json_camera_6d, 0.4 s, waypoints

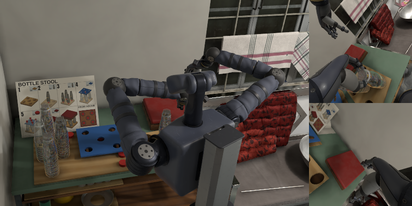R 202 -114 1974, -5 85 53, -62 -45 65, 96, tips 15 -12 123, 21 106 124, 4 106 125, -13 107 122, -28 104 102. L 156 67 1817, -5 85 53, -24 51 -83, 30, tips 16 -23 125, 24 -67 126, 6 -68 125, -10 -43 56, -22 -42 51. Base. Camera 1255, 5 -85 -53
{"right": {"position": [0.202, -0.114, 1.974], "rotation": [-0.786, 0.293, -0.544, -0.616, -0.445, 0.650], "gripper": 0.096, "thumb": [0.015, -0.012, 0.123], "index": [0.021, 0.106, 0.124], "middle": [0.004, 0.106, 0.125], "ring": [-0.013, 0.107, 0.122], "little": [-0.028, 0.104, 0.102]}, "left": {"position": [0.156, 0.067, 1.817], "rotation": [0.970, 0.170, -0.173, -0.237, 0.506, -0.830], "gripper": 0.030, "thumb": [0.016, -0.023, 0.125], "index": [0.024, -0.067, 0.126], "middle": [0.006, -0.068, 0.125], "ring": [-0.010, -0.043, 0.056], "little": [-0.022, -0.042, 0.051]}, "base": [0.000, 0.000, 0.000]}

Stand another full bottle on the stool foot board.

{"right": {"position": [0.202, -0.114, 1.974], "rotation": [-0.786, 0.293, -0.544, -0.616, -0.445, 0.650], "gripper": 0.096, "thumb": [0.015, -0.012, 0.123], "index": [0.021, 0.106, 0.124], "middle": [0.004, 0.106, 0.125], "ring": [-0.013, 0.107, 0.122], "little": [-0.028, 0.104, 0.102]}, "left": {"position": [0.156, 0.064, 1.816], "rotation": [0.970, 0.171, -0.172, -0.236, 0.504, -0.831], "gripper": 0.034, "thumb": [0.015, -0.020, 0.124], "index": [0.024, -0.070, 0.126], "middle": [0.006, -0.070, 0.125], "ring": [-0.010, -0.043, 0.056], "little": [-0.021, -0.041, 0.051]}, "base": [0.000, 0.000, 0.001]}
